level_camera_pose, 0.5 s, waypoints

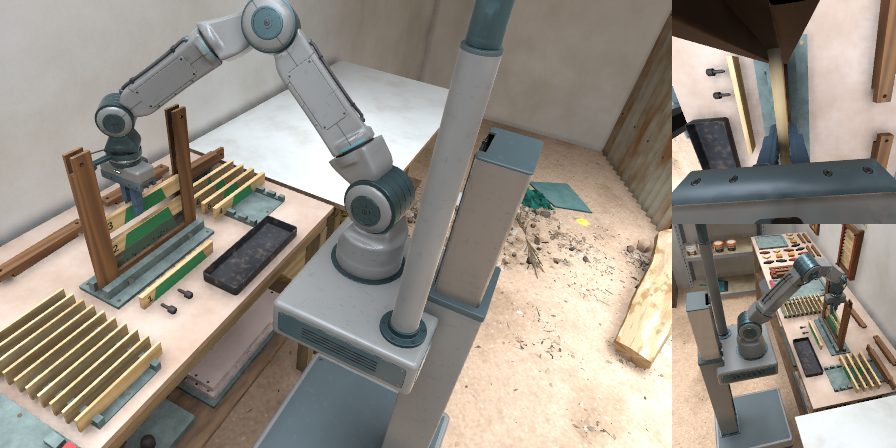R -388 657 874, 0 100 0, -89 0 46, 11. Base. Camera 827, 6 60 80, 99 -10 0
R403664468500600500411500546011 B500500500

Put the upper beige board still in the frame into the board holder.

R403614469500600500411500546000
